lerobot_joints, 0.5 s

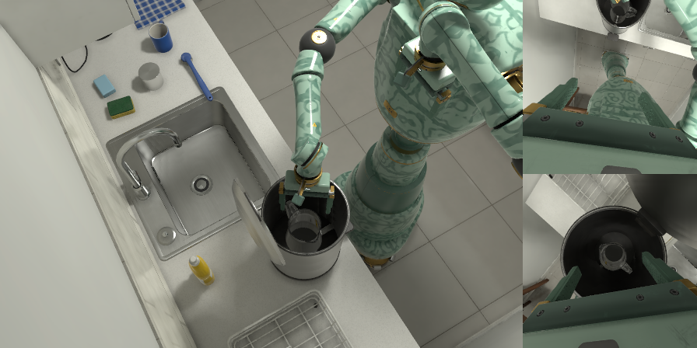R joints 88 -13 -96 48 -112 79 -16, 520 144 407, 18 24 -95, 82 -57 1, 110. L joints 137 37 -82 110 -92 137 -148, 249 140 744, 0 0 -100, 0 -100 0, 110. Torso joints 675. Camera 776 520 1678, -14 -37 -92, -87 48 -6
{"right_j1.pos": 88.1, "right_j2.pos": -13.1, "right_j3.pos": -96.5, "right_j4.pos": 47.7, "right_j5.pos": -112.1, "right_j6.pos": 79.1, "right_j7.pos": -16.2, "right_grip.pos": 100, "left_j1.pos": 137.1, "left_j2.pos": 36.7, "left_j3.pos": -82.2, "left_j4.pos": 109.6, "left_j5.pos": -91.9, "left_j6.pos": 136.8, "left_j7.pos": -147.9, "left_grip.pos": 100, "t1.pos": 675.2}

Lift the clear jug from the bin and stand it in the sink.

{"right_j1.pos": 89.6, "right_j2.pos": -12.8, "right_j3.pos": -98.2, "right_j4.pos": 48.8, "right_j5.pos": -109.8, "right_j6.pos": 78.2, "right_j7.pos": -15.3, "right_grip.pos": 100, "left_j1.pos": 137.6, "left_j2.pos": 36.5, "left_j3.pos": -82.0, "left_j4.pos": 109.0, "left_j5.pos": -92.3, "left_j6.pos": 137.8, "left_j7.pos": -148.6, "left_grip.pos": 100, "t1.pos": 624.0}
